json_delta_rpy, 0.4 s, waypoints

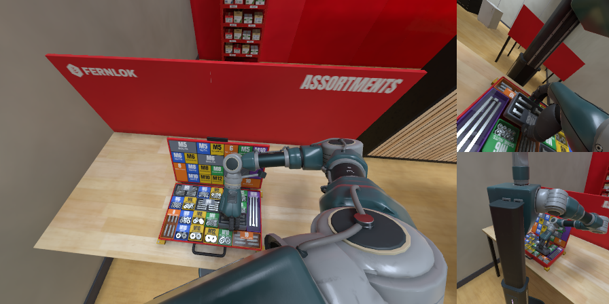R 231 -91 83, -24 12 -96, -87 41 27, 48, tips 15 15 124, 24 78 125, 6 78 125, -10 42 56, -22 42 51. Base. Head -20 55. Camera 122 -29 711, 54 -19 -82, -34 -94 0

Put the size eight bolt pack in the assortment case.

{"arm": {"position": {"x": 5.8, "y": -3.3, "z": -1.4}, "rotation": {"roll": -0.2, "pitch": -0.3, "yaw": 0.0}, "grip": 0.35, "thumb": {"thumb_x": 1.8, "thumb_y": 25.3, "thumb_z": -5.1}, "index": {"index_x": -1.2, "index_y": -13.2, "index_z": -2.0}, "middle": {"middle_x": -0.8, "middle_y": -12.2, "middle_z": -3.1}, "ring": {"ring_x": -0.5, "ring_y": -0.5, "ring_z": 0.7}, "little": {"little_x": 0.4, "little_y": 0.0, "little_z": -0.1}}, "head": {"pan": 0.3, "tilt": 0.0}}
